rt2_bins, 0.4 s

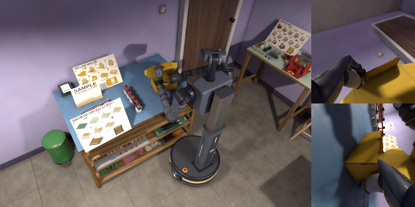R 577 -70 845, 60 -14 -79, 22 98 0, 6, tips 16 34 124, 20 54 124, 4 56 124, -13 55 121, -27 56 109. L 630 66 1050, 88 -43 -20, -20 5 -98, 0, tips 15 -37 124, 21 -51 126, 4 -52 124, -13 -51 122, -28 -50 110. Base. Camera -803 984 2397, 58 -35 -74, -52 -85 0

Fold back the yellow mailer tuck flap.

0 128 128 128 128 128 128 255 128 128 128 128 128 128 128 128 128 128 128 128 128 128 128 140 125 103 127 122 128 255 128 128 128 128 130 127 128 128 128 129 127 128 128 128 128 128 128 128
